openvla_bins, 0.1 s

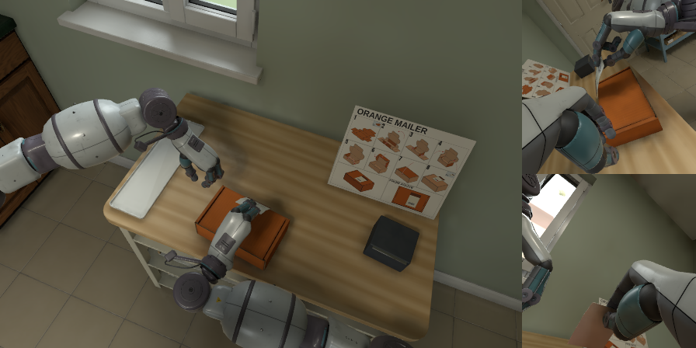R -28 92 924, 39 -35 85, 46 -73 -51, 0, tips 22 55 150, 25 69 153, 9 56 78. L -175 14 1023, -12 55 83, -94 -32 8, 15, tips 21 -40 154, 30 -75 154, 6 -75 154. Base. Camera 1823, 6 -57 -82

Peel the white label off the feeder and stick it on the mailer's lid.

128 128 129 128 128 128 0 128 128 128 128 128 128 128 128 128 129 128 128 128 128 128 32 128 128 128 128 128 128 128 128 128 128 128 128
